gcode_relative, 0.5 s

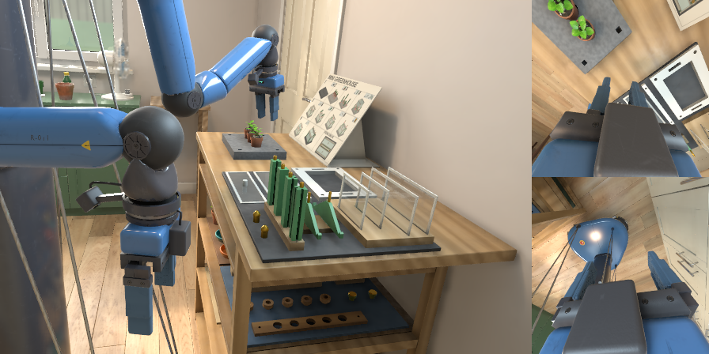R 225 -235 45, 0 0 -100, 0 -100 0, 94. L 335 543 163, 10 16 -98, 85 -53 0, 36. Base. Camera 374 -694 393, -2 94 -33, 100 5 8

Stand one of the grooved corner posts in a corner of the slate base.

T2 G91 G1 X21.6 Y-118.4 Z5.1 A2.6 B-1.6 C-13.1 S35.8
